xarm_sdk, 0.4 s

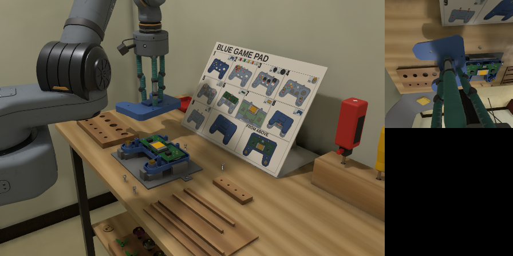R 475 319 125, 0 1 -100, 77 -63 -1, 42. Base. Camera 135 -668 486, 39 82 -41, 90 -43 0
arm.set_servo_cartesian([474.5, 319.3, 124.9, -179.6, -0.4, 50.6])
arm.set_gripper_position(282)
base.move(0.0, 0.0, 0.0)

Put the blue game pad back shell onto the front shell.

arm.set_servo_cartesian([463.1, 281.7, 125.2, -179.7, 0.0, 68.4])
arm.set_gripper_position(227)
base.move(0.0, -0.2, 0.0)
